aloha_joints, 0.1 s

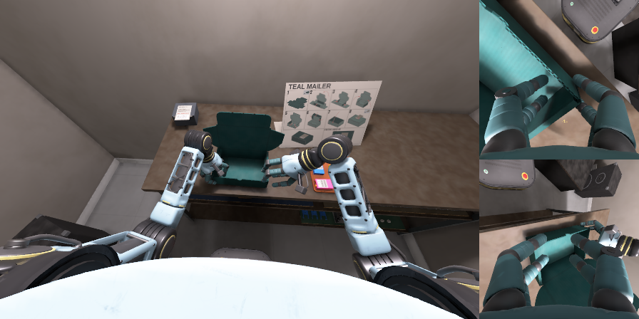R joints 7 20 -14 122 58 -101 -50, 383 -85 962, 1 60 -80, 2 80 60, 34, tips 19 -25 131, 19 25 131, -19 25 131, -19 -25 131. L joints 13 0 -14 96 13 -107 -30, 442 121 842, -3 -16 -99, -67 73 -10, 34, tips 19 27 131, 19 -23 129, -19 -26 130, -19 26 131. Torso joints 766. Base. Head 4 56. Camera 124 4 1454, 55 3 -83, 6 -100 0
[0.223, 0.006, -0.246, 1.671, 0.232, -1.867, -0.523, 0.31, 0.019, 0.027, 0.131, 0.019, -0.023, 0.129, -0.019, -0.026, 0.130, -0.019, 0.026, 0.131, 0.118, 0.355, -0.236, 2.136, 1.017, -1.758, -0.876, 0.30, 0.019, -0.025, 0.131, 0.019, 0.025, 0.131, -0.019, 0.025, 0.131, -0.019, -0.025, 0.131, 0.766, 0.000, 0.000, 0.000, 0.062, 0.982]

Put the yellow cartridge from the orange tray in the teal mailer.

[0.144, 0.030, -0.246, 1.875, 0.226, -1.844, -0.520, 0.35, 0.019, 0.028, 0.130, 0.019, -0.028, 0.131, -0.019, -0.028, 0.130, -0.019, 0.028, 0.131, 0.117, 0.355, -0.237, 2.138, 1.016, -1.758, -0.876, 0.31, 0.019, -0.025, 0.131, 0.019, 0.025, 0.131, -0.019, 0.025, 0.131, -0.019, -0.025, 0.131, 0.766, 0.000, 0.000, 0.000, 0.062, 0.982]
